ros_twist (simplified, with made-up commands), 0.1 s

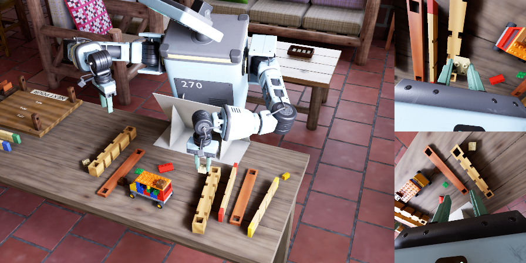R 384 -340 308, 1 -2 -100, -62 -78 1, 42. L 501 86 161, 0 0 -100, -9 -100 0, 31. Base. Camera 1741 382 1244, -79 -20 -58, -23 97 -2

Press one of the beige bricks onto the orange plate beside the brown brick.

right_twist: {linear: {x: 0.000, y: 0.000, z: 0.000}, angular: {x: 0.00, y: 0.00, z: 0.00}}
right_gripper: {position: 0.042}
left_twist: {linear: {x: 0.000, y: 0.000, z: 0.000}, angular: {x: 0.00, y: 0.00, z: 0.00}}
left_gripper: {position: 0.000}
cmd_vel: {linear: {x: 0.053, y: -0.101}, angular: {z: -0.45}}
